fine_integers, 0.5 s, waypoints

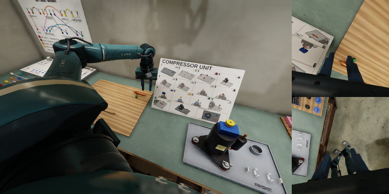R 366 -329 278, -1 0 -100, -57 -82 1, 48. L 456 471 136, 0 0 -100, -67 74 0, 30. Base. Head 48 41. Camera 85 63 554, 50 56 -66, 75 -67 0
36633,-32908,27798,29925,-9451,-106,4759,45556,47091,13599,-11231,29332,-31,3000,0,0,0,8426,7205

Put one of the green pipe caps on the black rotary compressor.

36628,-32892,27803,29925,-9449,-113,4759,44579,56495,7141,-11485,29207,-23,3000,-3,9,3,8423,7206
